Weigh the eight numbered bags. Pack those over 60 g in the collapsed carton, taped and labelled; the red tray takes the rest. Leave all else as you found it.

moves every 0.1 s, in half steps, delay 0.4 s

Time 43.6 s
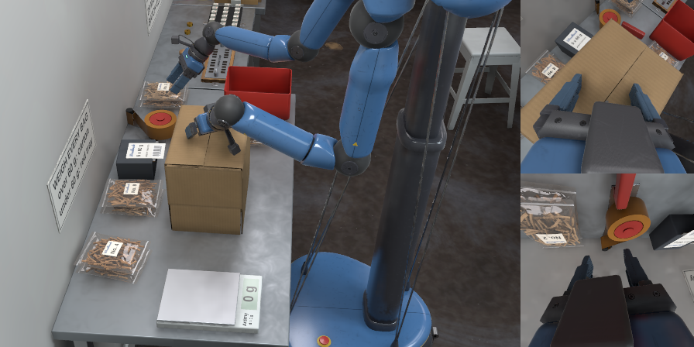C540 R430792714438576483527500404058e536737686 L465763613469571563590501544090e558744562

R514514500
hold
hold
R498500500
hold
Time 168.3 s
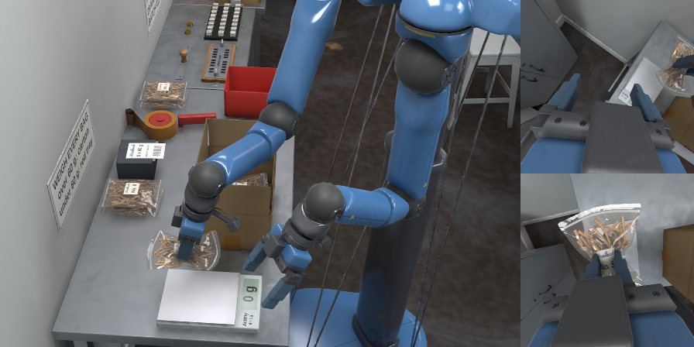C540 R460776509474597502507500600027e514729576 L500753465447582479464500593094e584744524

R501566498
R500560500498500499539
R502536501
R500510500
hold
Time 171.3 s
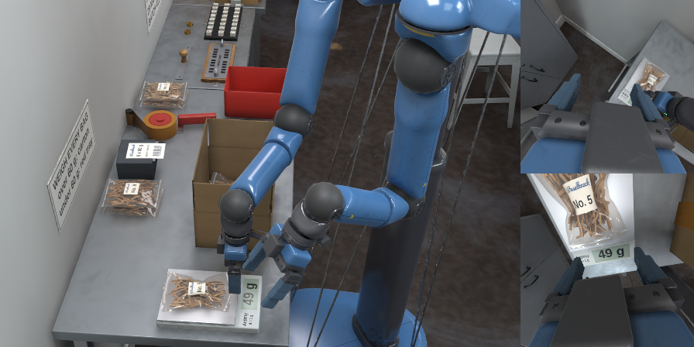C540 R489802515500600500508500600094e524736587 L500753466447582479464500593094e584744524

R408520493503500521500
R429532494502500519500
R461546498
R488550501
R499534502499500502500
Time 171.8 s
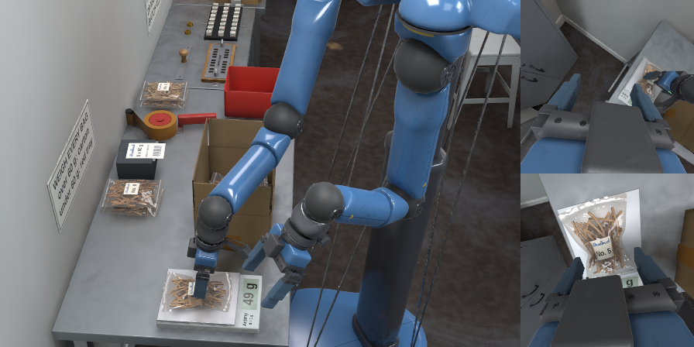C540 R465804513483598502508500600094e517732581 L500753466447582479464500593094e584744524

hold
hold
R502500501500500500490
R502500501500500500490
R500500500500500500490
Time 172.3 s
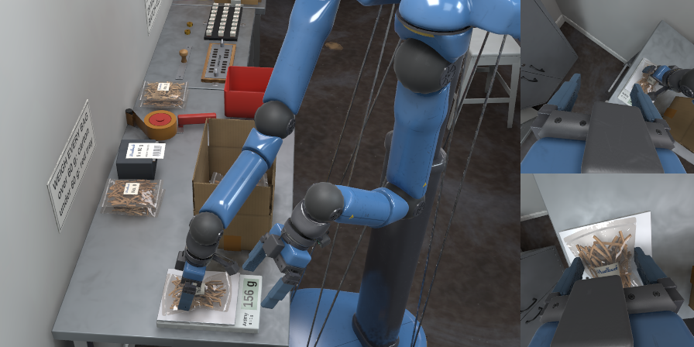C540 R458814513476597502508500600094e511726574 L500753466447582479464500593094e584744524

hold
R500500500500500500490
R502500501500500500490
R502500501500500500490
R499500502500500500490
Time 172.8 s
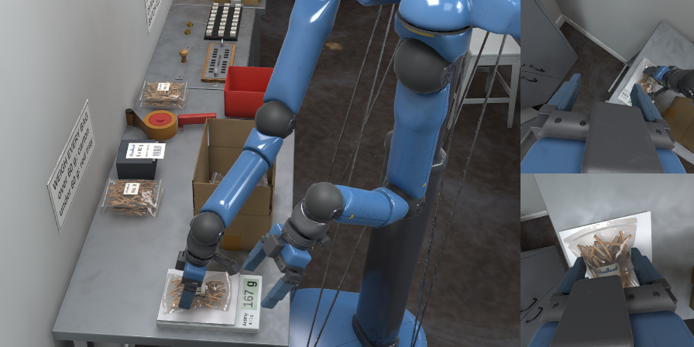C540 R458814513476597502508500600084e511727574 L500753466447582479464500593094e584744524

R499500502501500498490
R500500500501500498490
R500500500500500500490
R500500500500500500490
R502500501500500500490
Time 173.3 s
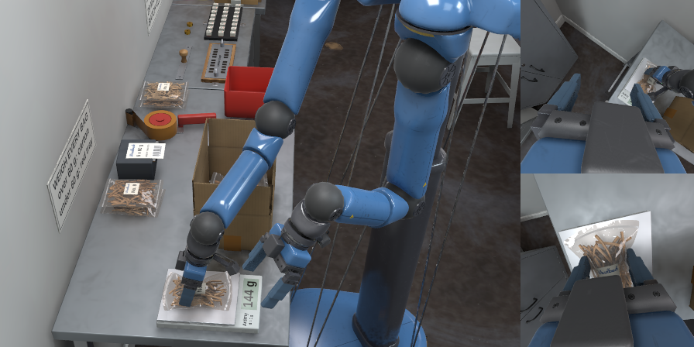C540 R458814513476597502508500600065e511727574 L500753466447582479464500593094e584744524

R500500500500500500490
R500500500500500500490
R500500500500500500490
R501502503500500500490
R499500502500500500490
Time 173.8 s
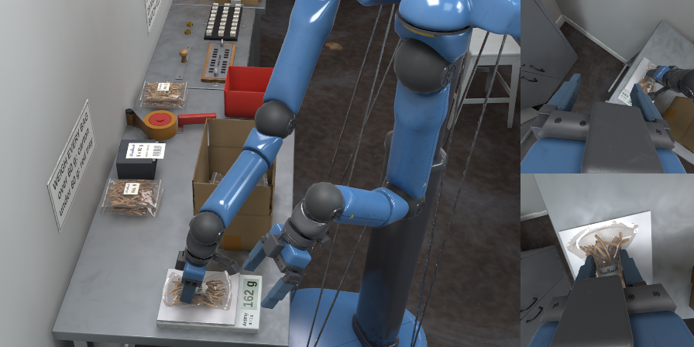C540 R458814513476597502508500600042e511726574 L500753466447582479464500593094e584744524

R500500500
hold
R500494500
R500464500
R500432500
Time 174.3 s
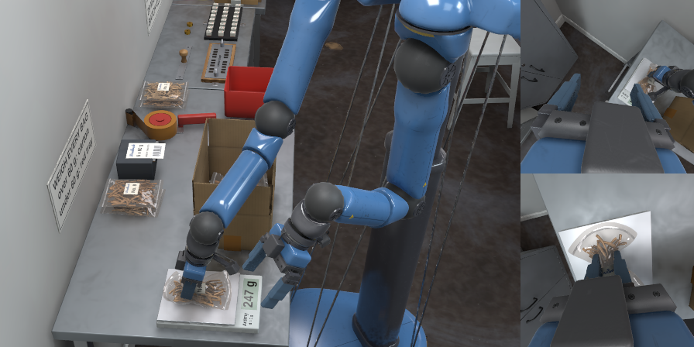C540 R458814513476597502508500600025e511727575 L500753466447582479464500593094e584744524

R500416500
R502418501
R500448500
hold
hold
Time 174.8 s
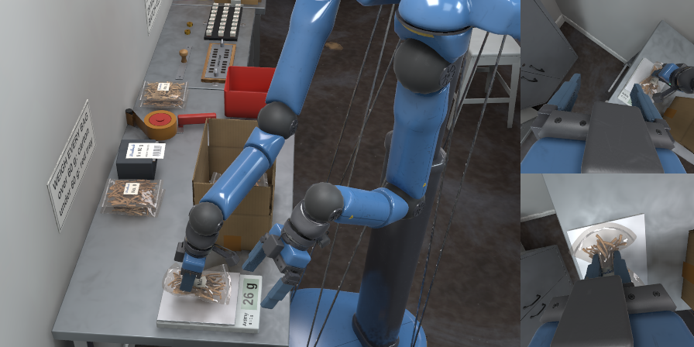C540 R458805513476597502508500600024e513729577 L500753466447582479464500593094e584744524

hold
R500500500
hold
hold
hold
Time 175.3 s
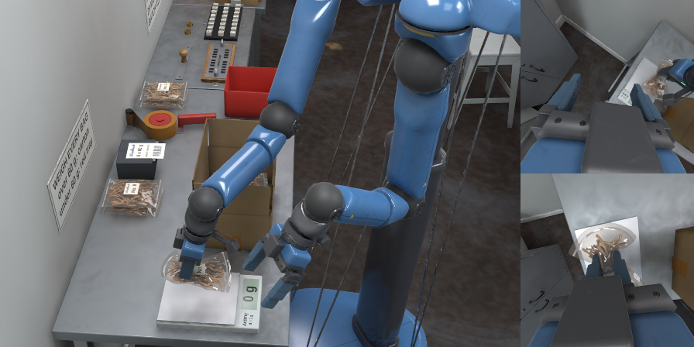C540 R458796513476597502508500600024e514730579 L500753466447582479464500593094e584744524

hold
hold
hold
hold
R503498499
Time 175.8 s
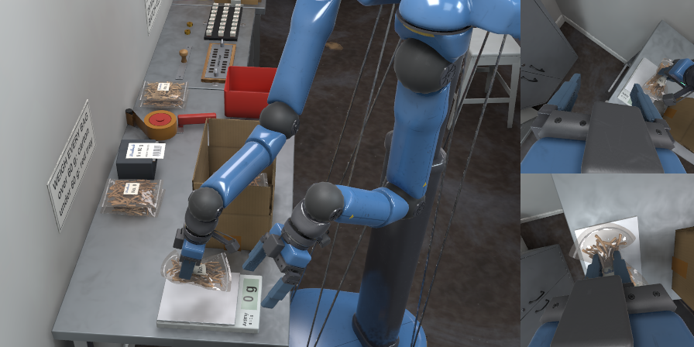C540 R458796513476597502508500600024e514730579 L500753466447582479464500593094e584744524

R504498497
hold
hold
hold
hold
hold
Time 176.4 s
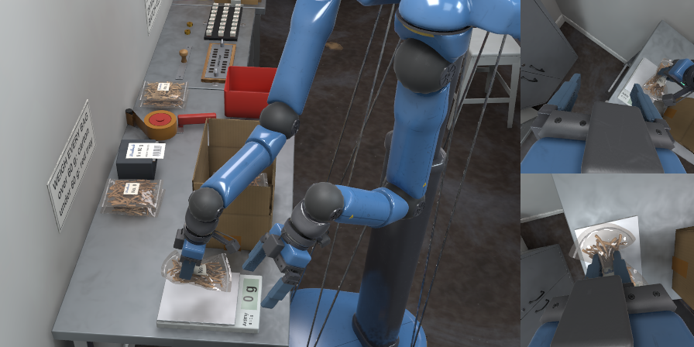C540 R458796512476597502508500600024e514730579 L500753466447582479464500593094e584744524

hold
hold
hold
R501500498
hold
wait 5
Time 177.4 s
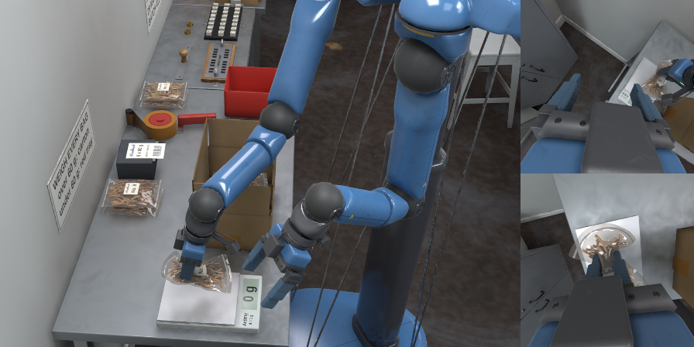C540 R458796512476597502508500600024e514730579 L500753466447582479464500593094e584744524

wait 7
R472482544499500502500
R442466590497500505500
R434462610496500504500
R440462613496500505500
R447462617497500505500
R454464616499500506500
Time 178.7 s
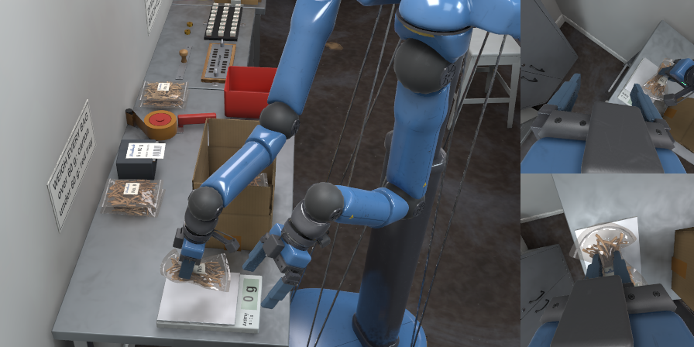C540 R456794515476597502508500600024e514732581 L500753465447582479464500593094e584744524

R461466617499500506500
R466466619499500506500
R472468625501500507500
R478472627503500508500
R486474629503500508500
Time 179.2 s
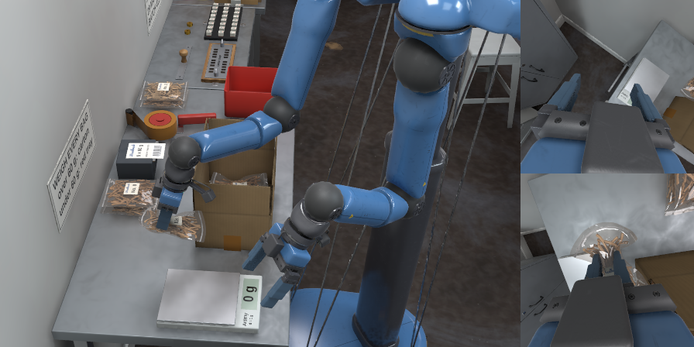C540 R440784546471596498508505600024e517739600 L500753466447582479464500593094e584744524

R493474628504502506500
R500476627504502506500
R504478627504500506500
R512480626505500503500
R518482627506500501500
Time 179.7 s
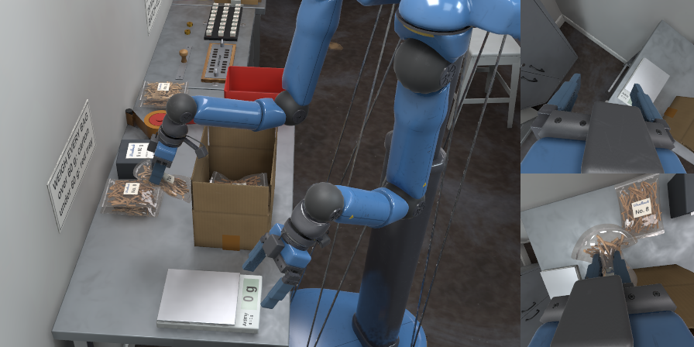C540 R433776580465594497507506600023e524743613 L500753466447582479464500593094e584744524

R524486628507500499500
R529488628508502497500
R533490628508502497500
R538492626508500497500
R544494624510500494500
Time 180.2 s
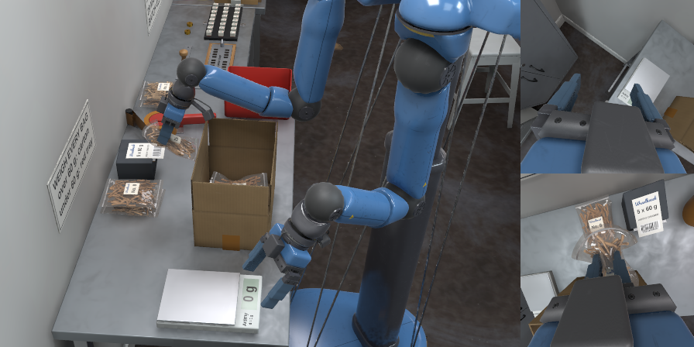C540 R436770615461592500507503600023e533744620 L500753466447582479464500593094e584744524

R548496624510502494500
R552498621508502493500
R554500620507502490500
R557504619506502487500
R561506617506500487500
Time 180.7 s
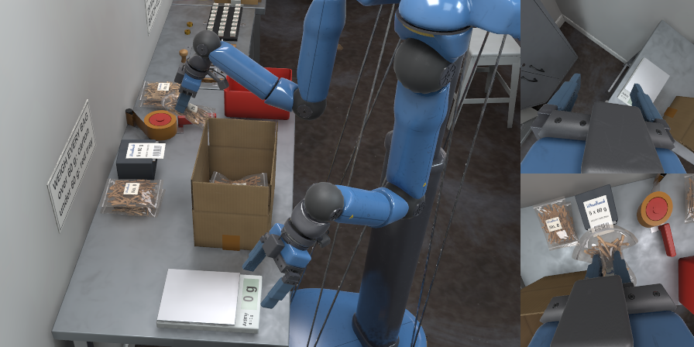C540 R445767650464593507507496600023e536744621 L500753466447582479464500593094e584744524

R566508615506500487500
R569510614504502487500
R571512613503502486500
R573514610501502485500
R575518606499502484500
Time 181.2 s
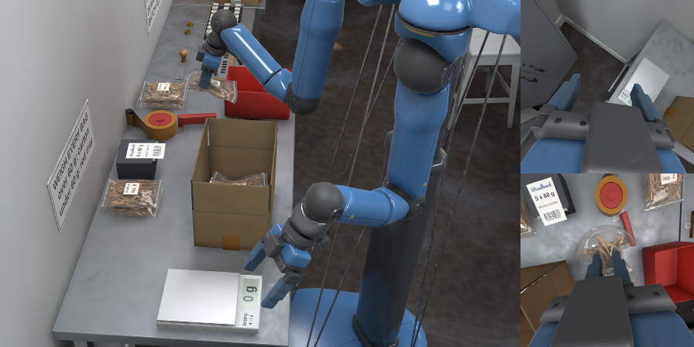C540 R461768683472595512507490599023e532744627 L500753466447582479464500593094e584744524

R578522605497500483500
R581530602493500483500
R579538597491500482500
R574554585486500482500
R562572568483500485500
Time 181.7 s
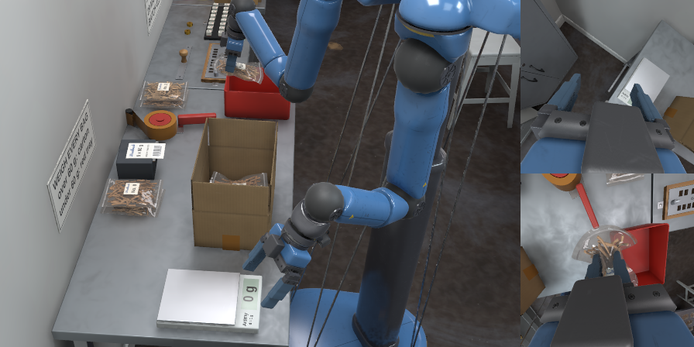C540 R481771712484598513507488599023e528741640 L500753466447582479464500593094e584744524

R537586538488500492500
R512592512
R498592499
R496588498
R496580498
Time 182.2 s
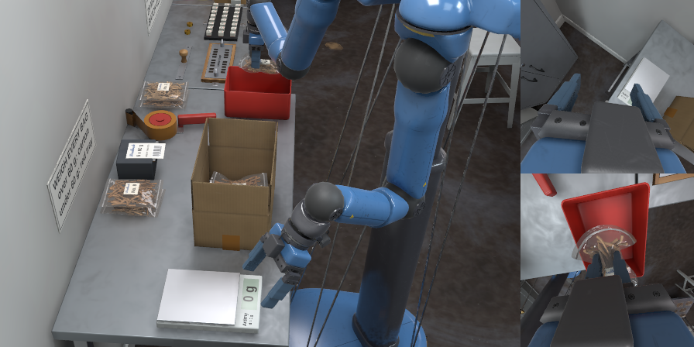C540 R502785736499600501505499600023e527734660 L500753466447582479464500593094e584744524

R498574499
R497562501
R498548499500500500536
R500524500
hold
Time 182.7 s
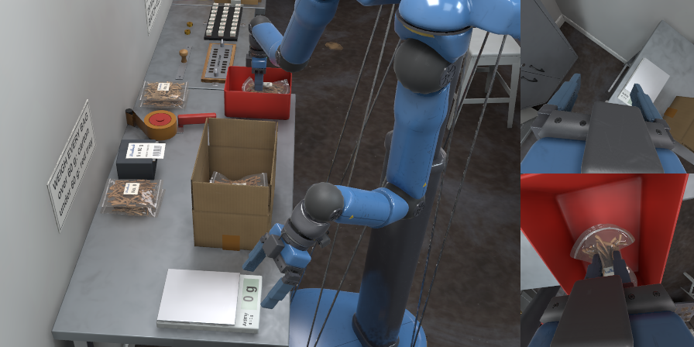C540 R503809738500600500505500600023e526732664 L500753466447582479464500593094e584744524

hold
hold
hold
hold
hold
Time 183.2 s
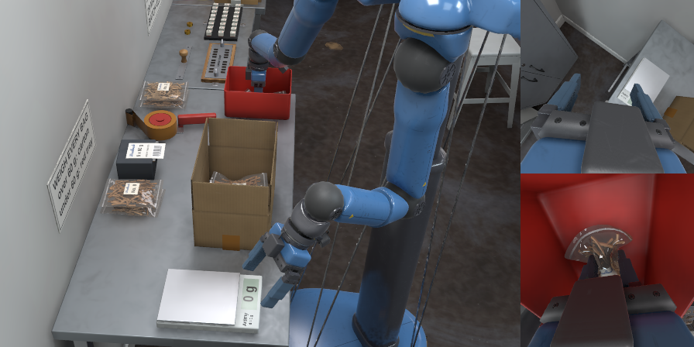C540 R503820738500600500505500600046e525729668 L500753466447582479464500593094e584744524

hold
hold
R497500501
hold
hold
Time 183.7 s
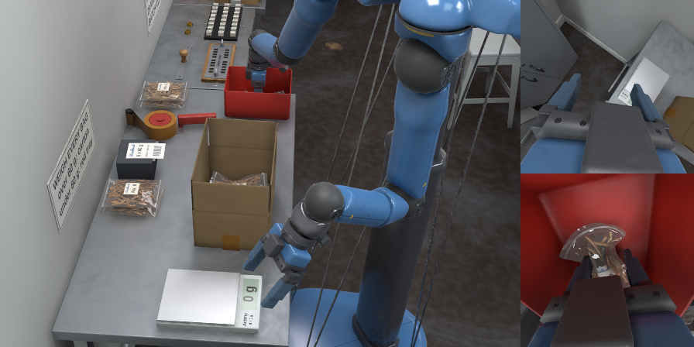C540 R503820738500600500505500600059e525729668 L500753466447582479464500593094e584744524

hold
hold
hold
hold
hold
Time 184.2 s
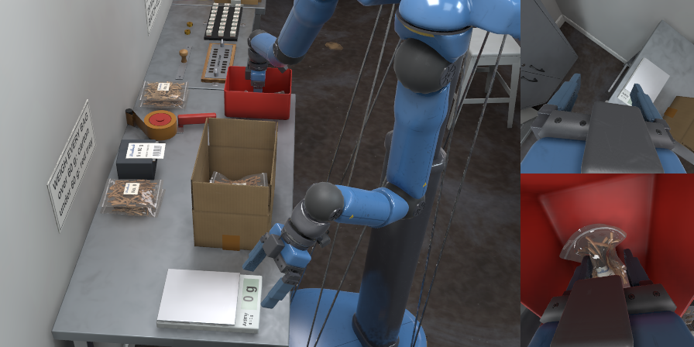C540 R503820738500600500505500600059e525729668 L500753466447582479464500593094e584744524

hold
R500458500500500500510
R500418500
R501404498
R501406498500500500529
R500412500
R494428495
R455460473499502511500
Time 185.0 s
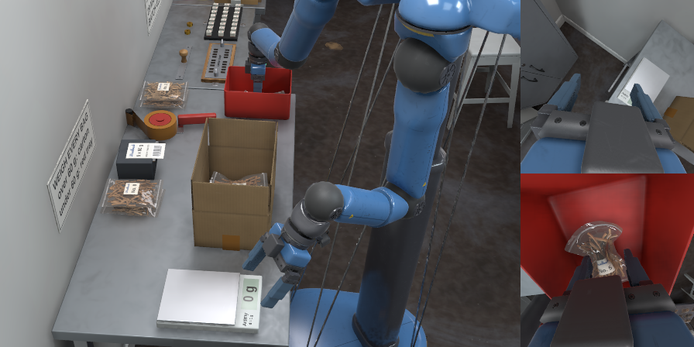C540 R503811738500600500505500600065e526731664 L500753466447582479464500593094e584744524

R412490452502504523500
R396504440503506526500
R392506438503504526500
R394506439501504525500
R394508439502504523500
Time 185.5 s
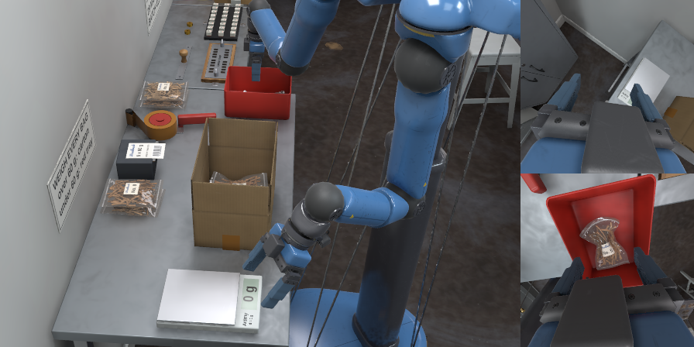C540 R499791736496600501505500600094e526734660 L500753466447582479464500593094e584744524

R394510439502504523500
R397510438502504523500
R398510436502502523500
R399510433500502522500
R402510432501504521500
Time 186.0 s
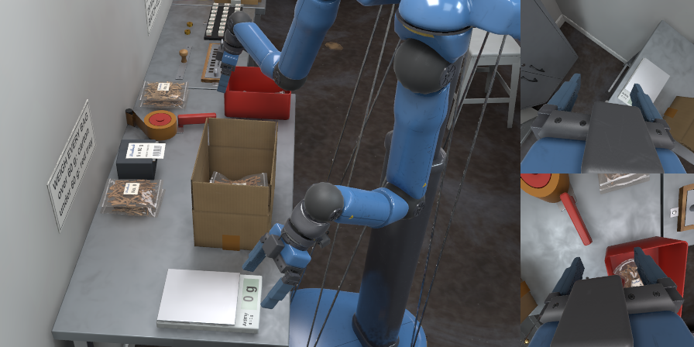C540 R470793719474596504510499600094e524739647 L500753466447582479464500593094e584744524

R412510434502504519500
R447508458501502512500
R482504487
R497500501
hold
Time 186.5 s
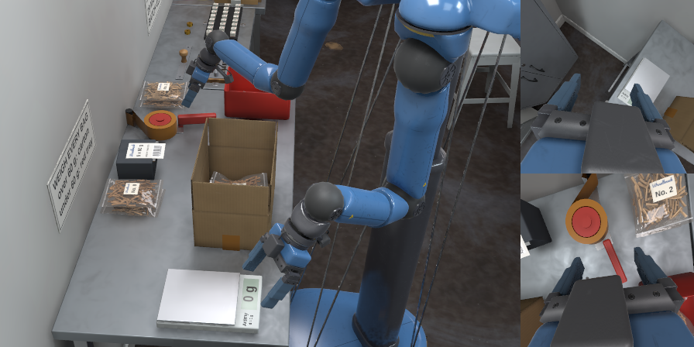C540 R442795701455589506513500599094e522740639 L500753466447582479464500593094e584744524

hold
hold
B499498500
B497493500
B493485499
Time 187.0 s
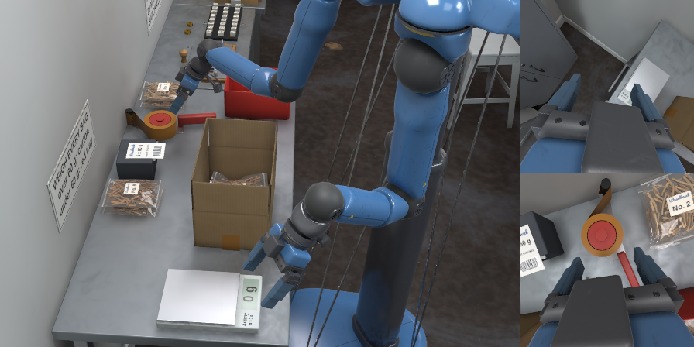C540 R435797696451587507514500599094e522741637 L500753466447582479464500593094e584744524

R500502504499500502500 B489477499
B485470499
B483465499
R502502505 B482462498
B482462498
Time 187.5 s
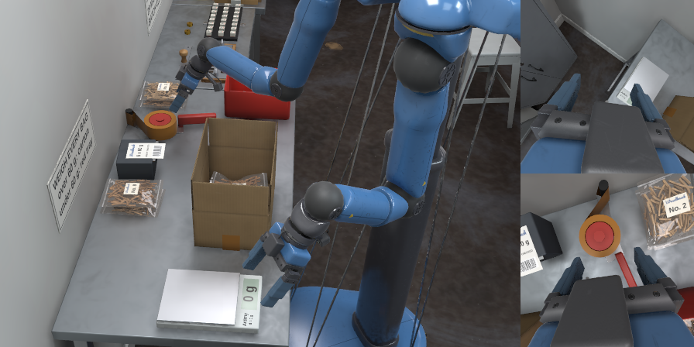C540 R435796699451587507514500599094e522741640 L500754468447582480464500593094e584744528

B483463499
B484466499
B486470499
B488475499
B491482499
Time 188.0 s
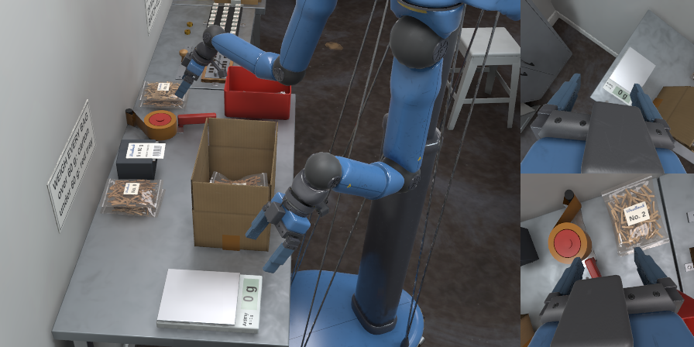C540 R438797722450587507515501599094e524741662 L501753491447582479464500593094e585744549

B495490499
hold
hold
hold
hold
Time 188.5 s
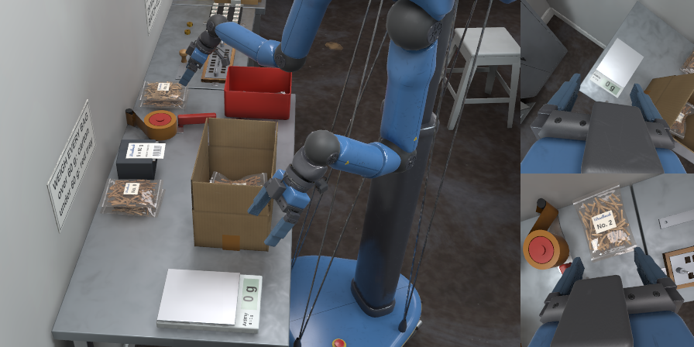C540 R440797739450587507515501599094e526741679 L502753509446582479465500594094e587744566

hold
hold
R452518508500490500500 B500500500
R405534508500482500500
R402540506500482500500
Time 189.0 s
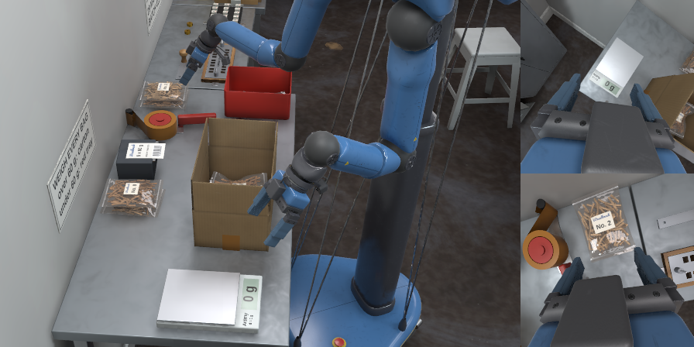C540 R440796739450587508515500599094e526741679 L502753508446582480465500594094e587744566

R418546505500484500500
R447554504500490500500
R481560502500496500460
R500546500500500500460
R503520499500500500490
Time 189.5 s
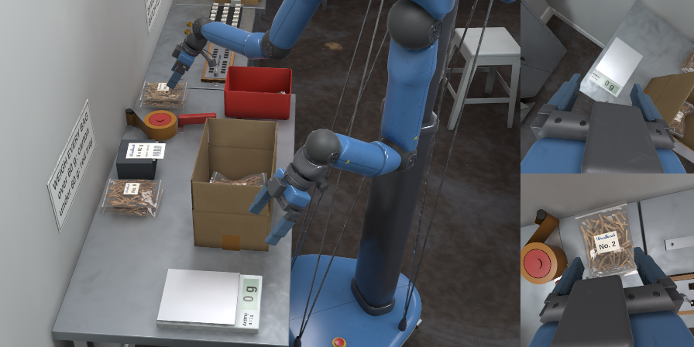C540 R425803741450586502505500600094e513735689 L502753509446582480465500594094e587744566

R501504498500500500490
R501502498500500500490
R500502500500500500490
R500502500498500499490
R502500501498500499490
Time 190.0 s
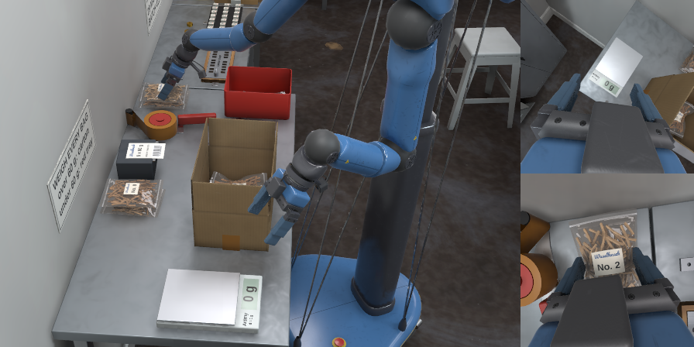C540 R418814742450586500500500600081e502726697 L502753509446582480465500594094e587744566

R502500501500500500490
R501500498500500500490
R501500498500500500490
R500500500500500500490
R500502500500500500490
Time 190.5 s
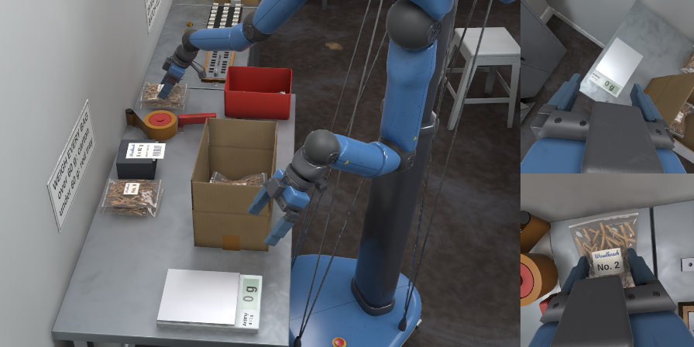C540 R418814741450587499500501600072e502726697 L502753508446582480465500594094e587744566

R500502500500500500490
R500500500500500500490
R500500500500500500490
R500500500500500500490
R500500500500500500490
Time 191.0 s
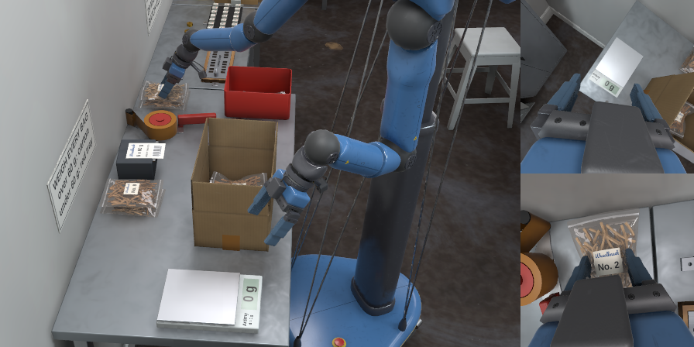C540 R418814741450586500500501600060e502727697 L502753508446582480465500594094e587744566

R500502500501500498490
R500502500501500498490
R500500500500500500490
R500500500500500500490
R500500500500500500490
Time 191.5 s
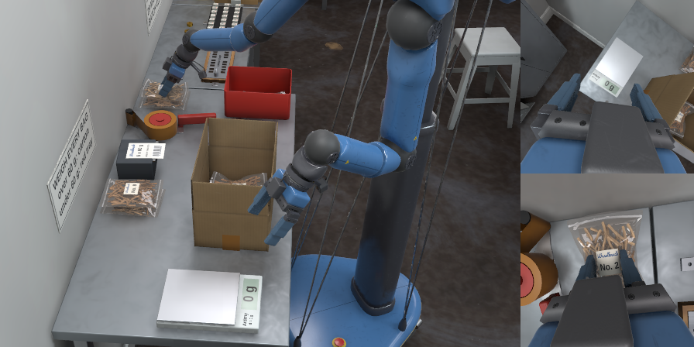C540 R418814741449586500500501600045e502727696 L502753508446582480465500594094e587744566

hold
hold
hold
hold
R504478500
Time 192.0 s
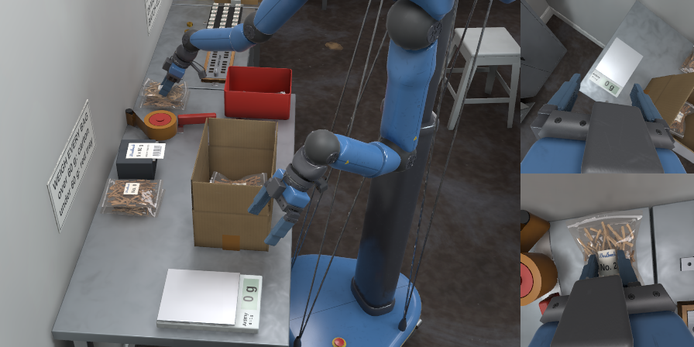C540 R418814741450587500500500600030e502727696 L502753508446582480465500594094e587744566

R511444501
R514418502
R515406501
R513418500
R509456500
R502488501
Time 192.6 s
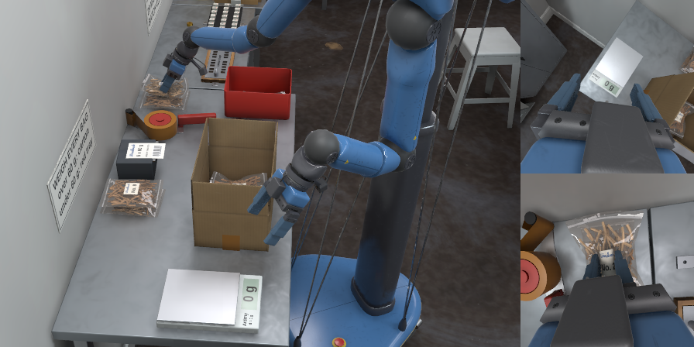C540 R419809741450587500500500600028e506730693 L502753509447582480465500594094e587744566

hold
hold
hold
hold
hold
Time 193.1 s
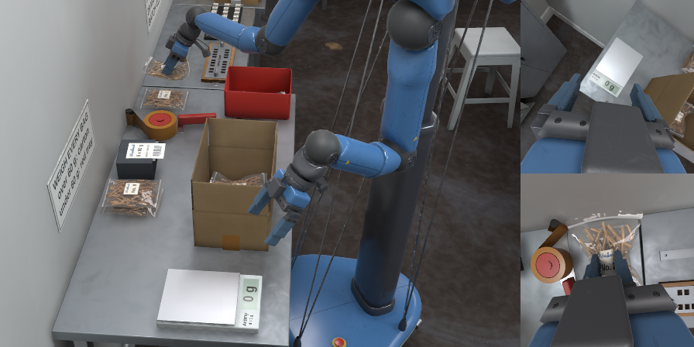C540 R422793741450587500500500600028e512734690 L502753508446582480465500594094e587744566

hold
hold
hold
hold
hold
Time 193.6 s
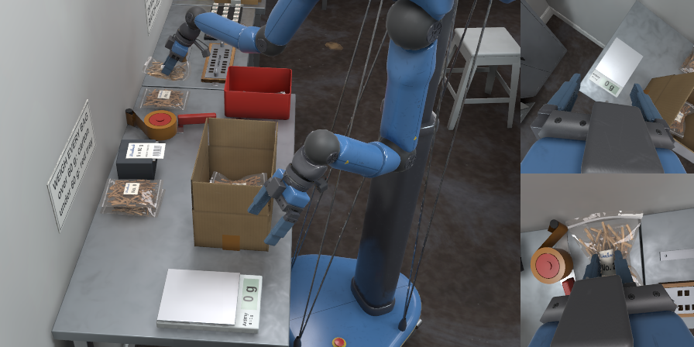C540 R422793741450587500500500600028e511734690 L502753508446582480465500594094e587744566

hold
hold
hold
hold
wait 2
R506488445
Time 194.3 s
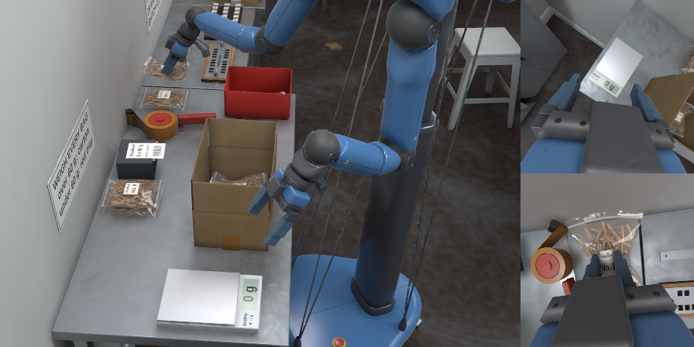C540 R422793741450587500500500600028e511734690 L502753508446582480465500594094e587744566

R512474391
R517470368499502502500
R517466368
R516466370
R515466372500502500500
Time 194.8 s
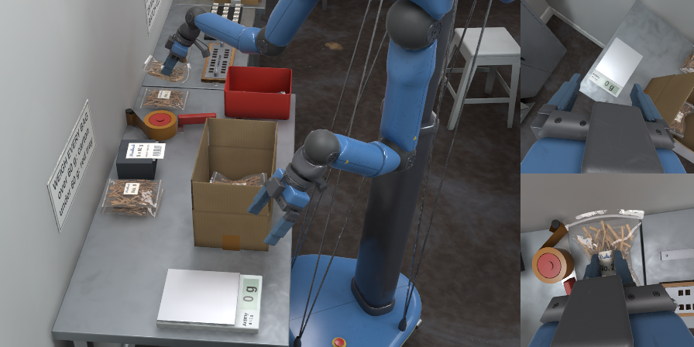C540 R422792737450587500500500600028e513735687 L502753509447582480465500594094e587744566

R514466374499502502500
R516466374
R516462374
R517460373499502502500
R515460372
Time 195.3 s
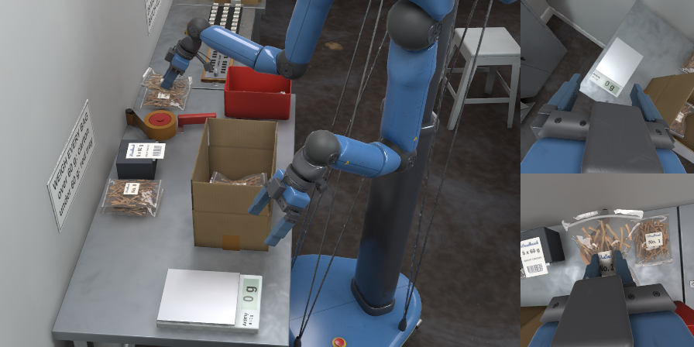C540 R426784702449586501502500600028e528743669 L502753508446582480465500594094e587744566

R517458373
R516456374498500499500
R515456376497502501500
R515456376497502501500
R518456375
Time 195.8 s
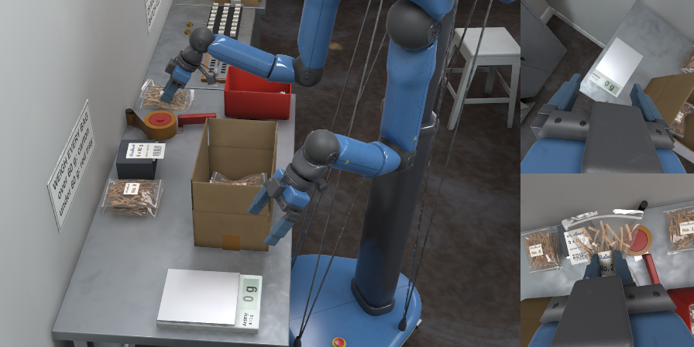C540 R431773668448585502504500600028e538744663 L502753508446582480465500594094e587744566

R518454375498502499500
R518456375
R518458375498502499500
R519458376
R521460377498502499500
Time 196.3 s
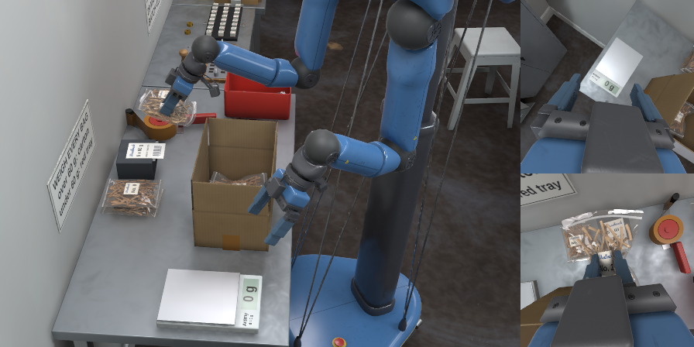C540 R435761634448585502506501600028e534744659 L502753509447582480465500594094e587744566

R522464375
R523470373499502497500
R526476373
R528486372
R528498372501500498500
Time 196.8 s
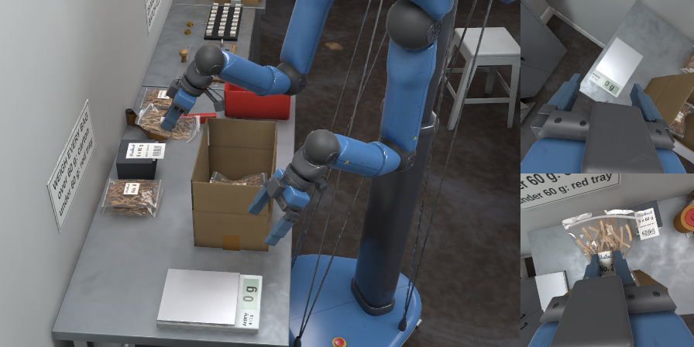C540 R440750600448585503508502600028e523740644 L502753508447582480465500594094e587744566

R529514374
R528524385
R518518431
R506506478498498499500
hold
